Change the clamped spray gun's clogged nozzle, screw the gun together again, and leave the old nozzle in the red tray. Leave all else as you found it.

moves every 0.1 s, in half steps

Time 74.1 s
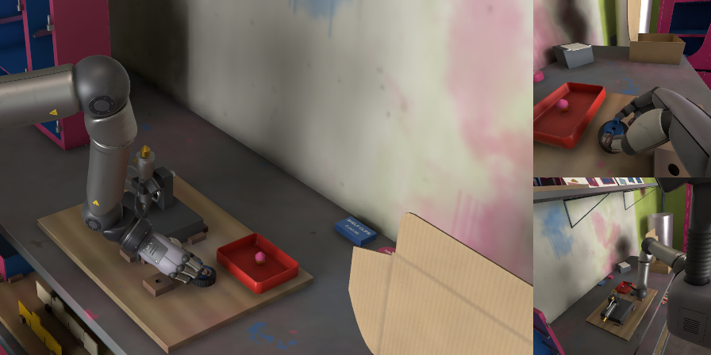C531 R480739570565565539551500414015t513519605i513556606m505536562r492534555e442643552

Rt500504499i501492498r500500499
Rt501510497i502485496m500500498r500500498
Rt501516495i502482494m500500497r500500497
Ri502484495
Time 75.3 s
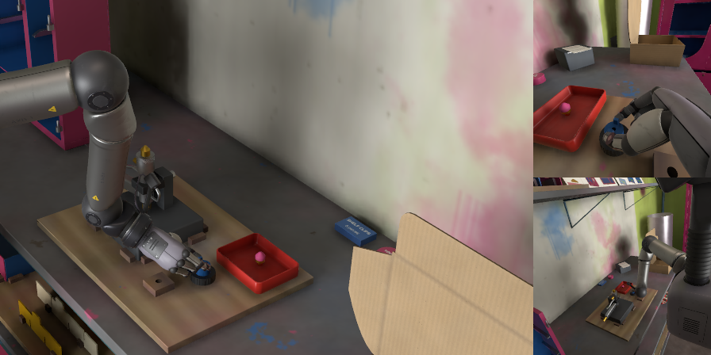C531 R480735571565565539552500414011t513521604i513553605m505536554r492534549e442640551

R477408531
R467392545500496500500
R459382555500494500500
R454378561500494500500m500501500r500501499
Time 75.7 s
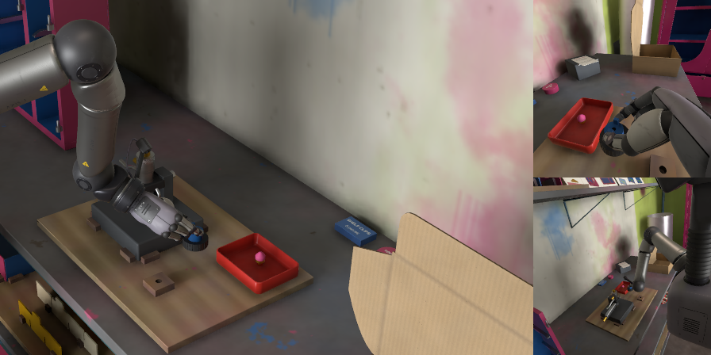C531 R476719577564565541553500415011t513521604i513553605m505537553r492535547e437626549

R452376563500494498500
R452376563500494498500
R450382567500494500500
R446396573500492500500
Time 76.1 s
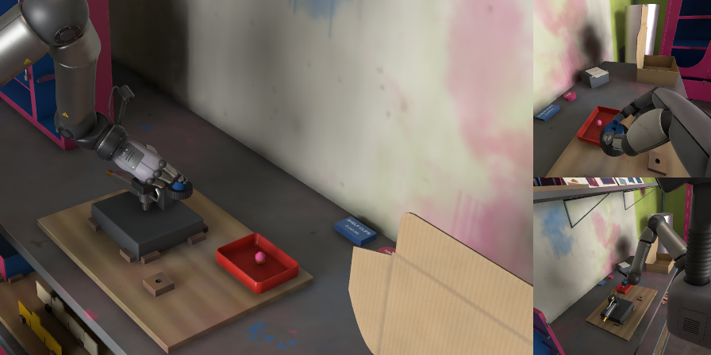C531 R468699587563565543556500417012t513521604i513553605m505538553r492536547e428612547

R438420584
R430446594500494500500
R432472594500494500500
R438494582
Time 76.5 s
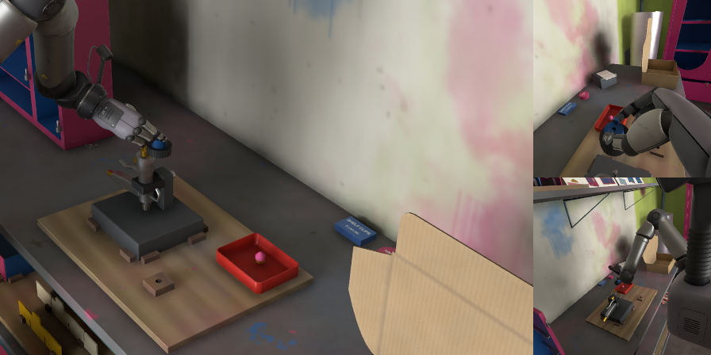C531 R457688602562565545559500419012t513521604i513553605m505538553r492536547e422606554

R454508561
R469514539
R483512520
hold
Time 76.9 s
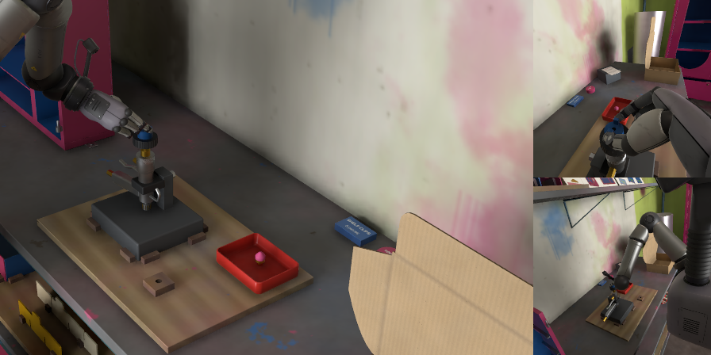C531 R452690609561565546560500420012t513521604i513553605m505538553r492536547e420608562

hold
R498500502
hold
hold
hold
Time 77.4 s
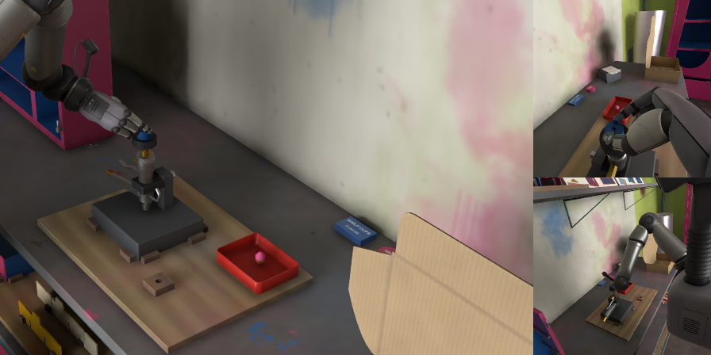C531 R451690610561565546560500420012t513521604i513553605m505538553r492536547e420608563

R498502498
R500508498
R500518498
R500526498
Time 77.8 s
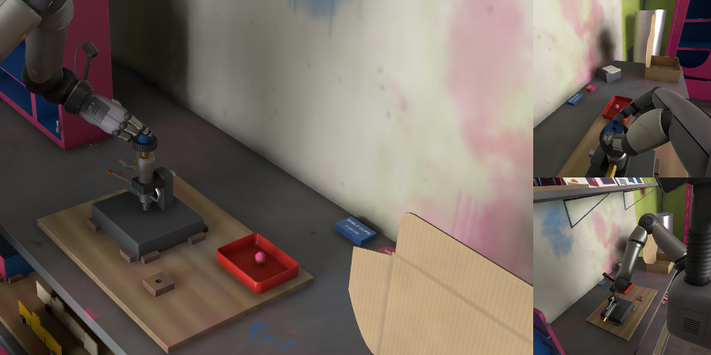C531 R451692610561565546560500420012t513521604i513553605m505538553r492536547e420609563

R500530500
R498530500
R498524500
R498516500t502512497i502487496
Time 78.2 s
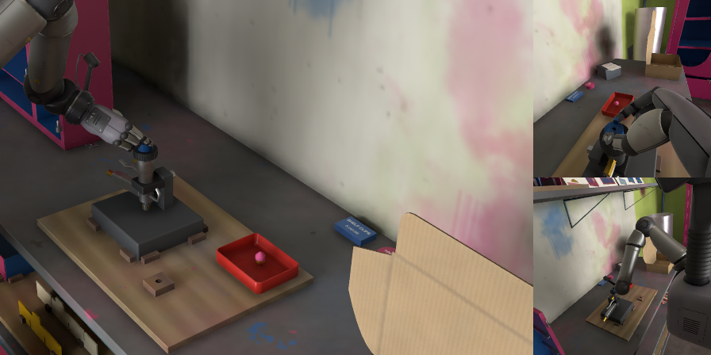C531 R451697610561565546560500420012t513521604i513553605m505538553r492536547e422612566

Rt501504499i501496499
Rt500499500i500501500
Rt500498500i500502500
Rt500497500i500503500
